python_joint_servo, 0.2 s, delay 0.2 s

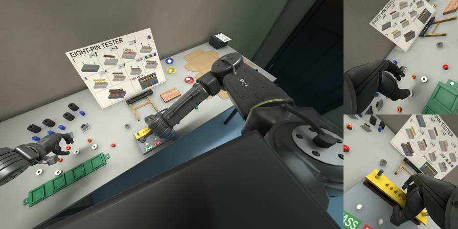R joints 75 29 -118 121 21 -75 107, 397 -40 854, -3 1 -100, 99 14 -3, 29, tips 13 11 91, 13 68 92, 5 38 58, -8 34 51, -19 33 46. L joints 83 85 -111 131 38 -44 57, 414 296 937, 0 0 -100, -98 20 0, 30, tips 13 -18 105, 20 -61 106, 6 -60 106, -8 -33 55, -18 -33 50. Torso joints 780. Base. Camera 115 -26 1434, 47 -21 -86, -40 -92 0
right.servo_j([1.304, 0.498, -2.061, 2.118, 0.368, -1.303, 1.861])
right.gripper.move(0.029)
right.move_thumb(0.013, 0.011, 0.091)
right.move_index(0.013, 0.068, 0.092)
right.move_middle(0.005, 0.038, 0.058)
right.move_ring(-0.008, 0.034, 0.051)
right.move_little(-0.019, 0.033, 0.046)
left.servo_j([1.450, 1.484, -1.934, 2.283, 0.664, -0.763, 0.986])
left.gripper.move(0.030)
left.move_thumb(0.013, -0.018, 0.105)
left.move_index(0.020, -0.061, 0.106)
left.move_middle(0.006, -0.060, 0.106)
left.move_ring(-0.008, -0.033, 0.055)
left.move_little(-0.018, -0.033, 0.050)
torso.move(0.780)
base.move(0.000, 0.000, 0.000)

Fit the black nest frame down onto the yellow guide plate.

right.servo_j([1.366, 0.521, -2.017, 2.194, 0.446, -1.348, 1.836])
right.move_index(0.013, 0.068, 0.091)
right.move_middle(0.005, 0.036, 0.063)
right.move_ring(-0.008, 0.034, 0.053)
right.move_little(-0.018, 0.033, 0.049)
left.move_thumb(0.013, -0.017, 0.105)
left.move_little(-0.017, -0.033, 0.050)
